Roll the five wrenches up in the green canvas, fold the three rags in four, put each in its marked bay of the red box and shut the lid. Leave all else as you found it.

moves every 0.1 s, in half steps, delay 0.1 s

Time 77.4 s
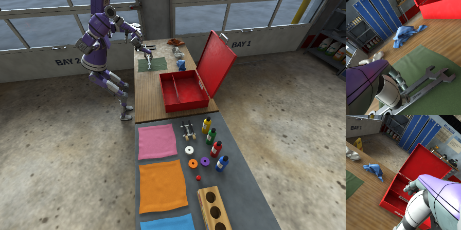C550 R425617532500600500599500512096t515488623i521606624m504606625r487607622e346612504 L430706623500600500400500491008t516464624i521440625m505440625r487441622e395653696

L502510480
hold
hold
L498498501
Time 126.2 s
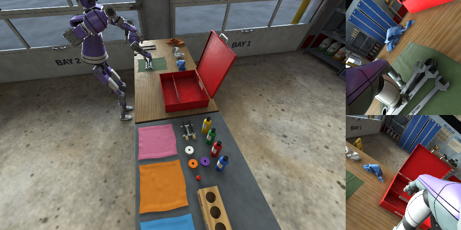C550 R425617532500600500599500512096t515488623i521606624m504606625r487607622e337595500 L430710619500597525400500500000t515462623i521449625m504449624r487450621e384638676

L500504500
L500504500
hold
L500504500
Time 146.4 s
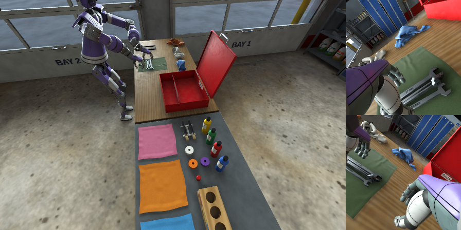C550 R416691566500600500598500518034t515522625i521571625m504571625r488572622e364594511 L429704620500600500402500483060t515491625i521416626m504416626r487415621e381640687

R498506520 L484494519t500498500i500502500m500502500r500502500e499492522
R493512539 L466488537t500497500m500501500r500505500e494490544
R493514546 L461488547500498500500t501492500i500504500m500503500e487492552
R493514546 L461490547t500497500i500504500m500505500r500504500
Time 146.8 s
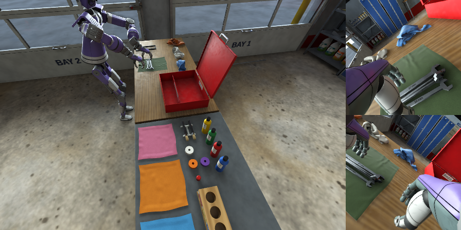C550 R415693570500600500598500518034t515522625i521571625m504571625r488572622e368595513 L425703624500600500401500483057t515489625i521417626m504417626r487418621e381639692

R492514545 L461490544t500496500i500505500m500505500r500503500
R490514546t500499500i500501500m500501500r500501500 L460490545i500502500m500501500r500505500
R493514546 L460488545t500492499i500504499m500502499
R495514545 L462492542t500497500i500504500m500505500
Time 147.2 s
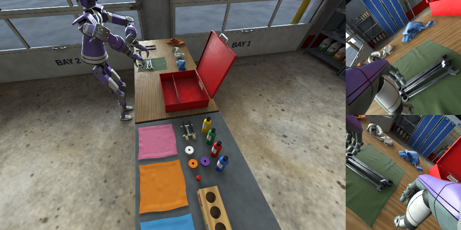C550 R414695578500600500598500518034t515522625i521571625m504571625r488572622e376598520 L418700633500600500402500482048t515485625i521422626m504421626r487422621e377638703

R494518536 L469504526t500498500i500502500m500502500e488496526
R493524527 L472516512t500495499i500504500m500503500r500501500
R495526522 L475522506t499500500i500501500m500501500
R494526525 L475524506t500496500i500503500m500502500r500502500
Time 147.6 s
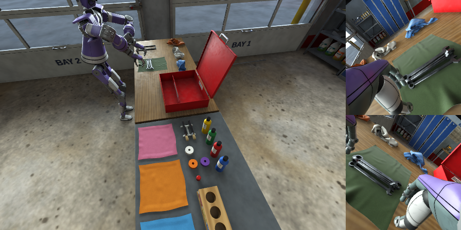C550 R412700588500600500598500518036t515521624i521572625m504572625r488573622e383602527 L409701640500600500402500482039t515479624i521426625m504425625r487425621e373638710

R494526525e529510541 L475522506t500501500i500501500m500502500
R495524522e534496552 L475520506t500497500i500502500
R497516514e522496536 L484514505t500502500i500499500
Re507500512
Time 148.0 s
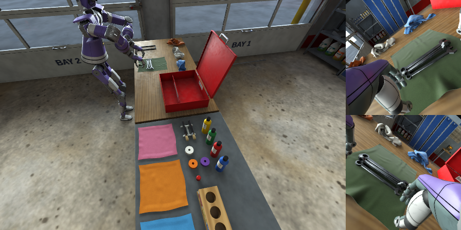C550 R411706593500600500598500518036t515521624i521572625m504572625r488573622e390604535 L404705641500600500402500482034t515477624i521428625m504427625r487427621e371641711

Lt500502500i500499500
hold
R501494497
R503472477
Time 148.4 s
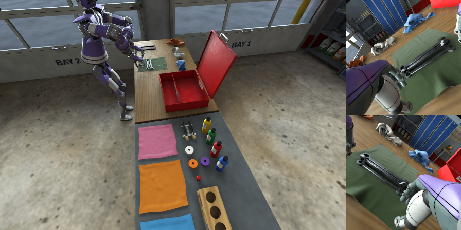C550 R410706594500600500598500518036t515521624i521572625m504572625r488573622e390604537 L403706642500600500402500482036t515479624i521427625m504427625r487427621e371641711

R506448456
R506436448
R506436448 L499500498
R508434448e440438459
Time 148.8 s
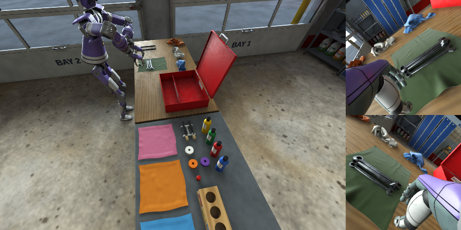C550 R411698587500600500598500518036t515521625i521572625m504572625r488573622e383595528 L403706642500600500402500482036t515479624i521427625m504427625r487427621e371641711

R508434448
R507436449
R506444452
R503462470
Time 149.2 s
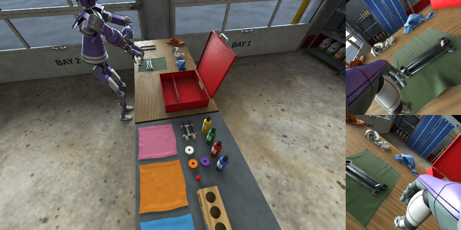C550 R413682574500600500598500518036t515521625i521572625m504572625r488573622e369583518 L403706642500600500402500482036t515479624i521427625m504427625r487427621e370641711

R501486490
hold
hold
hold
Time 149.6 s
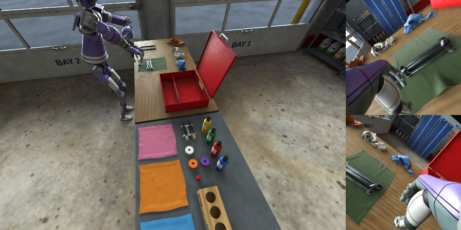C550 R414677571500600500598500518036t515521625i521572625m504572625r488573622e364578517 L403706642500600500402500482036t515479624i521427625m504427625r487427621e370641711

R501500497
R501498490499502498500
R503494482498506497500
R505490474498508497500
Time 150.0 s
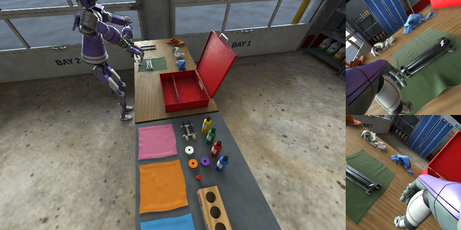C550 R414677570500600500599500517036t515521625i521572625m504572625r488573622e363578516 L403706642500600500402500482036t515479624i521427625m504427625r487427621e370641711

R503490463498510497500
R504488456497512495500
R503486451497514495500
R501486448497516495500
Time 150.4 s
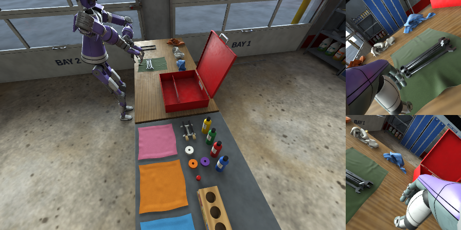C550 R415675562504600498599497510036t515521625i521572625m504572625r488573622e357578513 L403706642500600500402500482036t515479624i521427625m504427625r487427621e370641711

R497488445497518495500e455510476
R494492448499520494500e453520472
R492496451500518496500e453526472
R489498455502518496500e450530472
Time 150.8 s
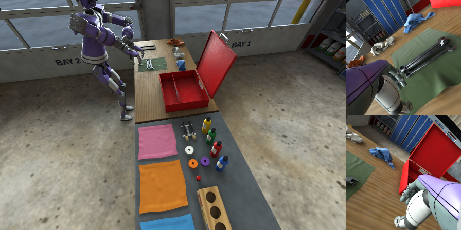C550 R415673550507600496600493496036t515521625i521572625m504572625r488573622e348581507 L403706642500600500402500482036t515479624i521427625m504427625r487427621e371642711

R487506463503518498500e456538473
R487510475504514500500e462546476
R487516487505512501500e469552479
R488518500508508502500e473556482
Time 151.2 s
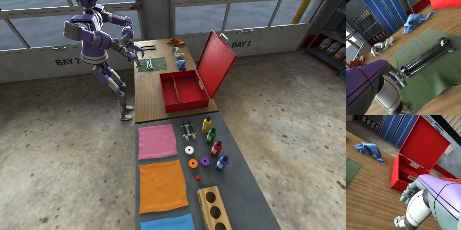C550 R413673542509600498598491484036t515521625i521572625m504572625r488573622e338589501 L403706642500600500402500482036t515479624i521427625m504427625r487427621e371641711

R489524513509504504500e482560485
R495520526509502504500e494562490
R497522537509498504500e506562494 Le500498500
R500520547507494503500e511558496
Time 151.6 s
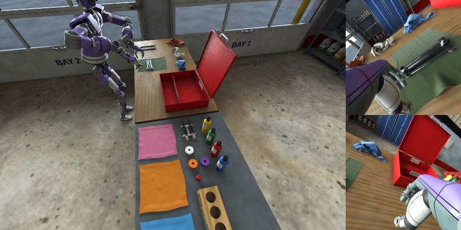C550 R411677544507600504598494479036t515521625i521572625m504572625r488573622e334601498 L403706642500600500402500482036t515479624i521427625m504427625r487427621e371641711

R503518555507490503500e522552501
R503514559505488504500e530550507
R505510558502486503500e532540506
R506504560501482502500e538534512
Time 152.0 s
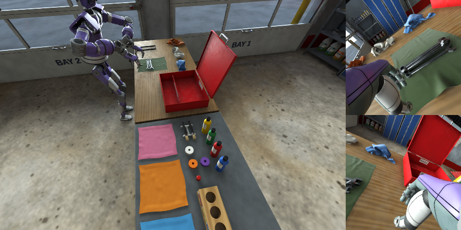C550 R410681556503599510599498485036t515521625i521572625m504572625r488573622e338613498 L403706642500600500402500482036t515479624i521427625m504427625r487427621e371641711

R506500557499482503500e539524511
R504502553497482502500e543516514
R506496548496482500500e542508515
R504494542496482500500e537504515
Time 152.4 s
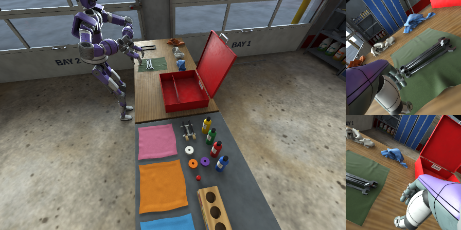C550 R411682569500600509600500499036t515521625i521572625m504572625r488573622e347619501 L403706642500600500402500482036t515479624i521427625m504427625r487427621e371641711

R503494536493484500500e533502513
R501494529493486500500e532500514
R503494524495488499500e526496512
R502496520495490499500e522494510
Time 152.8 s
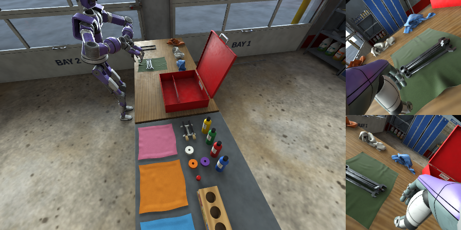C550 R412681577499600504599500511036t515521625i521572625m504572625r488573622e355620505 L403706642500600500402500482036t515479624i521427625m504427625r487427621e371641711

R501496513496492500500e517494509
R501498509496496500500e512496504
R500498504497498499500
hold
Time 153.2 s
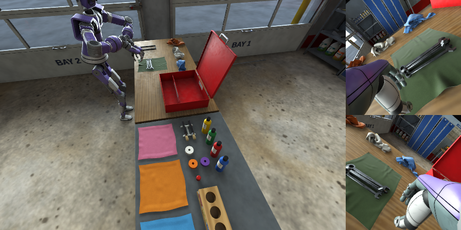C550 R412680580500600500599500517036t515521625i521572625m504572625r488573622e359619507 L403706642500600500402500482036t515479624i521427625m504427625r487427621e371641711

hold
hold
R497526514 L500502500
R495554526502500499500 L500506500501500497500
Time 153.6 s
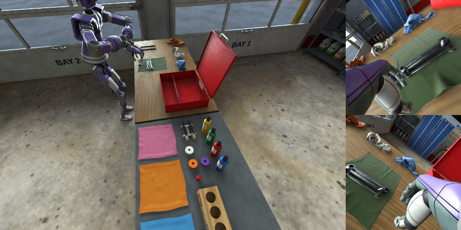C550 R412680580500600500598500517036t515521625i521572625m504572625r488573622e359619507 L403706642500600500402500482036t515479624i521427625m504427625r487427621e371641711

R495564531501500497500 L498508501
R494562529501500497500 L498506501
R493562530 L497506499501500497500
R494562529501500497500e525536527 L497506499
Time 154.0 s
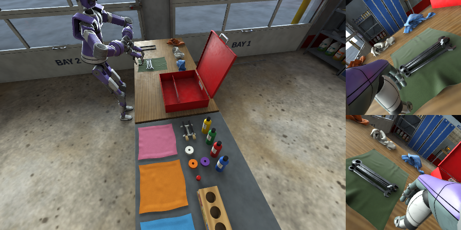C550 R411694587501600500598499518036t515521625i521572625m504572625r488573622e365626511 L403708642501600500402501482036t515479624i521427625m504427625r487427621e370642711

R495562531 L500506500
R494558529501500497500 L500506500
R496542516 L500510500501500497500
R499528505 L497516499
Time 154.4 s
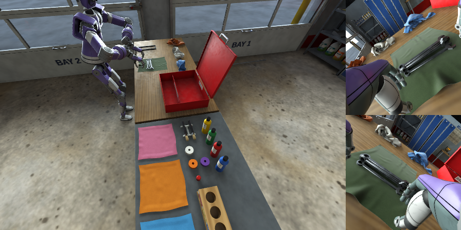C550 R410707593503600501598497517036t515521625i521572625m504572625r488573622e369635517 L403709642503600501402503482036t515479624i521427625m504427625r487427621e370643710

R500522500 L500516500500500500500
R500520500 L500516500
R500520500 L500516500
R500518500 L500514500
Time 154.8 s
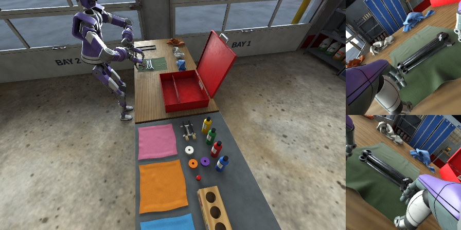C550 R410712594503600501598497517036t515521625i521572625m504572625r488573622e369638519 L402713642503600501402503482036t515479624i521427625m504427625r487427621e369645710

R498512501 L500510500
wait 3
L500502500
R499504498 L500504500
hold
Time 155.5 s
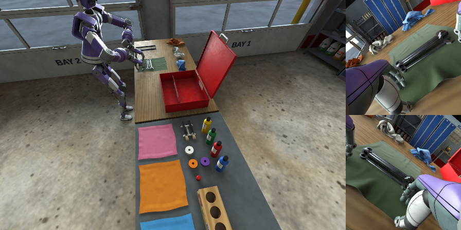C550 R410714594503600501598497517036t514522624i521572625m504572625r488573622e369639520 L403714642503600501402503482036t515479624i521427625m504427625r487427621e369646709

Rt501499500 L500504500t500500501
R502504499
hold
Lt501501500
Rt501501500i500498500m500498500r500498500 L501506502t501499500i500502500m500502500r500502500
R502506499t501506499i500496499m500498499r500494500 Lt501495499m500501500r500505500
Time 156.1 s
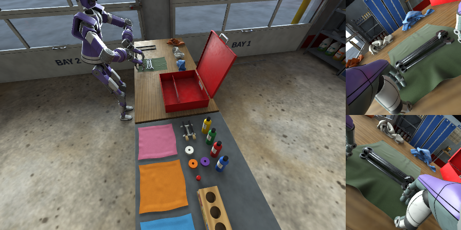C550 R410714594503600501598497517036t515522624i521572625m504572625r488573622e369639520 L402714641503600501402503482035t514478624i521427625m504427625r487427621e369646709

R504504500t501516497i500491498m500495499r500494500 L504504502t501489498i500505499m500502499
Rt503527492i500486496m500493497 L505504501t502479495i499510498m500505499r500503500
R507504500t503530489i500484495m500490497r500497500 Lt502479494i499511497m500506498r500502500
Ri500487497m500491498r500496500 L505500501t503477491i499514496m500509498r500503500
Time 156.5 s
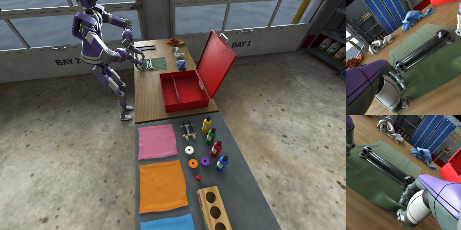C550 R410715594503600501598497517013t516537621i521563623m504567624r488567622e370639520 L403715642502600501402503482020t515467622i521433624m504430624r487432621e369646709

R503500501t501511496r500495500 L504502502t502481492i500513496m500509498r500504500
R503502501t501509497m500496500r500495500 L503504501t501488495r500504500
R504506500500498500500t501507498m500497500r500495500 L503504501t501493498m500504500r500504500
R504508500t501505499i499491498r500496500 L504504500t501496499i500509498m500502500r500504500
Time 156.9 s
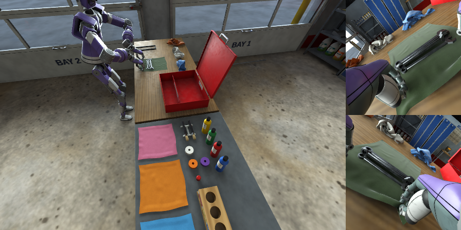C550 R411715594503600501598497518000t516547618i521559623m504558622r488561622e370639520 L404715642503600501402503482000t516448616i521441623m504441622r487437621e369646709

R504506500t501504499i499492498m500498500r500496500 L505506501t501500501i500507499m500501501r500504500
R504506500t501505499 L504506500t499518508i500497503m500497503r500501500
Rt502508497i499491497m500497500r500498500 L504506500t499512506i500495502r500502500
R506506499t502512495i499489496m500496499r500498500 L504506500t500500501i499500500m500500501r500503500
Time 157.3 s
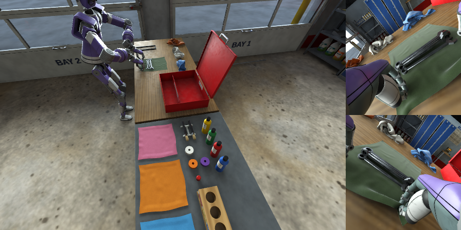C550 R412715594503600501598496518000t515546619i521558624m504557623r488557622e370639520 L405715642504600501402504482000t516457622i521444624m504442624r487440621e369646709

R506506499t503515493i499486495m500495499 L504506502t500505502i500500501m500502501
R506506499t503519491i499484494m500495498 L505504501t500497499i500501500m500500501r500503500
Rt504520490i500483493m501494498r500499500 L505504501t502487495i500506498m500502499
R505506497t504521490i500482493r500498500 Lt503474487i499513494m500506497r500502500
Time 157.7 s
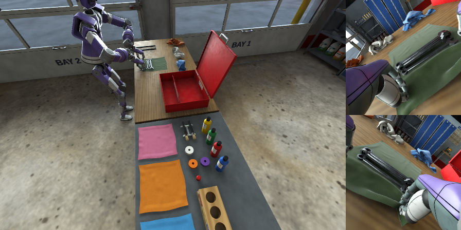C550 R413715594503600501598496519000t515546620i520557624m504555623r488555622e370639520 L405715642503600501402503482000t516457622i521445624m504444624r487444621e369646709

R504506500m501493497 L505504501t504474486i499514494m500506497
R503506501t503521489m500493497
Rt502522488i497481492m500493497r500498500 Lt505478488r500501500
R502500499500500500500m500493497 L502500499t501509504i501497502m500498503r500502500
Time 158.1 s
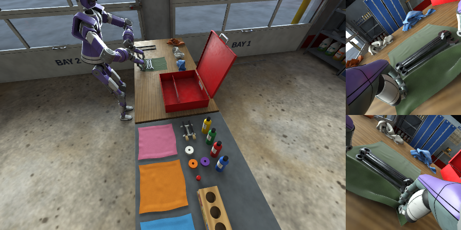C550 R413714594503600501598496518000t517546620i523557625m505554623r488553622e370639521 L406715642503600501402503482000t514451620i520445624m504446623r487446621e369646709

R500500500 Lt501505504i501500502m500500503r500505500
Rt502523488m500494497r500499500 L501502502i501501501m500502501r500505500
Lt501499501i500503500m500504500r500505500
Rm500493497 L500504500t501497500i500504500m500505500
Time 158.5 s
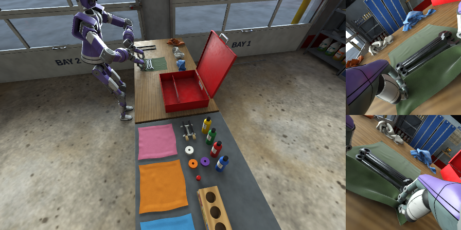C550 R413714594504600501598496518000t518547620i527556625m504553623r488551622e370639520 L406715642503600501402503482000t515456624i521445625m504447625r487450622e369646709

Rr500499500 Li500505500m500505500
Ri492482492 Li500506499m500505500
Rt502523488i492481492 Lm500502500r500499500
L497502499t501507499i500496499m500492499r500490501
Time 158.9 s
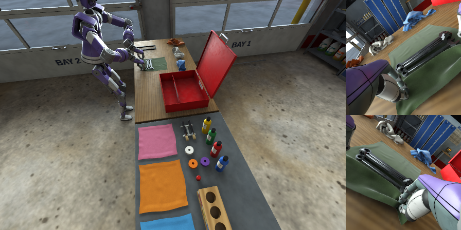C550 R413714594504600501598496518000t515548620i521558626m504551623r488551622e370639520 L406714642503600501402503482000t514457625i522447626m504451626r487453622e369646709

Ri501476490 L497498499i500495500m500491500r500494500
Rt503523487m501494497r500499500 L499494498t501507499i499497499m501493499r500494500
L499490498t500504500i500498500m500498500r500497500
Rt501522487m501495498r500499500 L499492498t500505501i500495500m500496500r500492500
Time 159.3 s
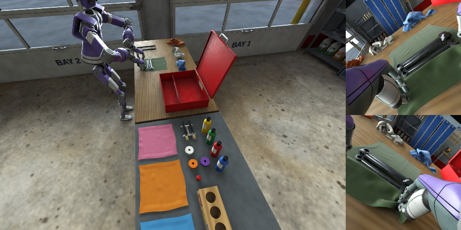C550 R414714594504600501598496518000t519549620i525559627m504549622r488550622e370639520 L406713642503600501402503482005t515463624i521444625m504443625r487445622e369646709

Lt500502500i500497500m500498500r500496500
Lt500506500i500493500m500494500r500493500
Rm500495498 L500500500499500498500t500502500i500498500m500498500r500498500
Lt500505500i500495500m500495500r500495500
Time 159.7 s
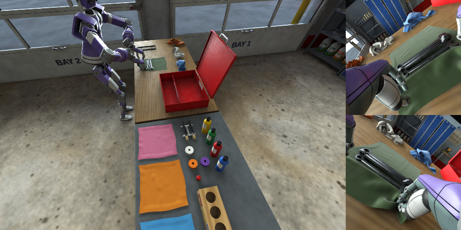C550 R414714594504600501598496518000t519549620i526559626m505549623r488549622e370639520 L406713642503600501402503482015t515468624i521438625m504438625r487438622e369645709

Lt500501500i500498500m500499500r500499500
Rr500499500 L497500499t500506500i500494500m500494500r500494500
Rt500522487 L497500499502500499500t500502500i500498500m500498500r500498500
Lt500506500i500495500m500494500r500494500
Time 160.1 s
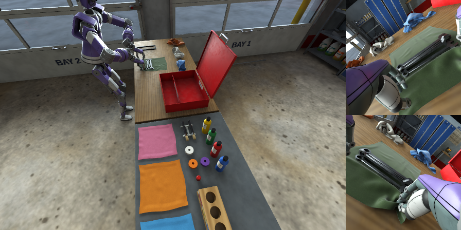C550 R414714594504600501598496518000t519549620i526559626m504548622r488549622e370639520 L406712642504600501402504482024t515472624i521433625m504434625r487433622e369645710

L500502500499500498500t500502500i500499500m500498500r500498500
Lt500506500i500495500m500495500r500495500
Lt500501500i500498500m500499500r500499500
L499500498502500499500t500506500i500494500m500495500r501495500
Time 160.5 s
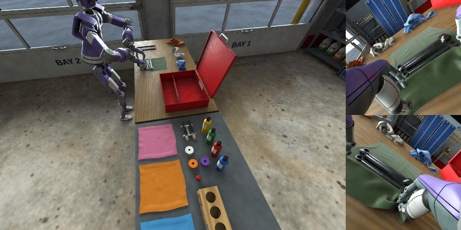C550 R414714594504600501598496518000t519549620i526559626m504548622r488548622e370639520 L406713642505600500402505482033t515477624i521429625m504429625r487429622e369646710

Lt500505500i500495500m500495500r501495500
L499502498
L500508500
L500510500
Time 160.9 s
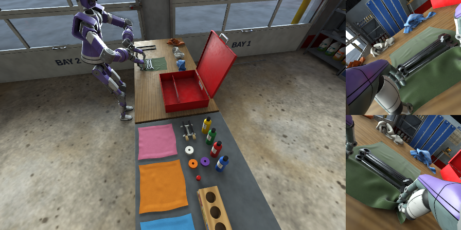C550 R414714594504600501598496518000t519549620i526559626m504548622r488548622e370639520 L405713641505600501402506482043t515482624i521424625m504424625r488424622e369646709

L500510500
L500508500
hold
hold
Lt501501501
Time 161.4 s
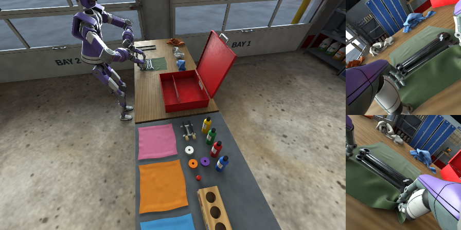C550 R414714594504600501598496518000t519549620i526559626m504548622r488548622e370639520 L405714641505600501402505482043t514482624i521424625m504424625r488423622e369647709

hold
hold
Lt502502501
L501506502
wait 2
L498506501
Lt502500500r500501500
Lt501497499i500501500m500501500r500505500
Lt501492499i500504500m500502500r500506500
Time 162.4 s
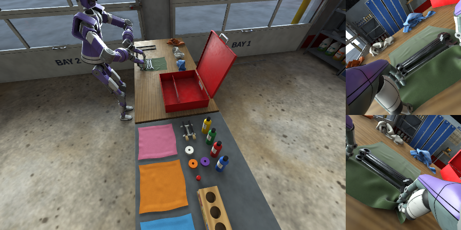C550 R414714594504600501598496518000t519549620i526559626m504548622r488548622e370639520 L405714641505600501402505482043t514482625i521424625m504424625r488424622e369647709

Lt501499500i500501500m501500500r500503500
L501504502t501492499i500504499m500502499r500502500
Lt502485497i499508498m500505499r500502500
L501506502t502480496i499510498m500506499
